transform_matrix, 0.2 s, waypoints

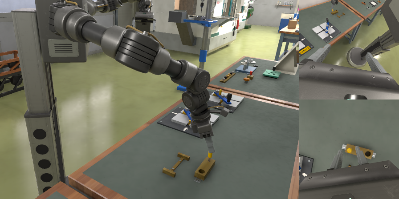R 589 -506 90, 36 -11 -93, -29 -96 0, 39. L 447 276 409, -15 -76 -63, -98 19 1, 110. Base. Camera 202 -1234 610, 18 90 -40, 98 -18 4
right matrix: 0.888 -0.286 0.360 0.589 -0.264 -0.958 -0.109 -0.506 0.376 0.002 -0.927 0.090; gripper: 0.039
left matrix: -0.110 -0.982 -0.152 0.447 -0.620 0.187 -0.762 0.276 0.777 0.011 -0.630 0.409; gripper: 0.110
base: 0.000 0.000 0.000

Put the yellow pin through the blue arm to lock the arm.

right matrix: 0.891 -0.278 0.359 0.589 -0.256 -0.961 -0.106 -0.506 0.374 0.003 -0.927 0.077; gripper: 0.032
left matrix: -0.110 -0.982 -0.152 0.448 -0.620 0.187 -0.762 0.275 0.777 0.011 -0.630 0.410
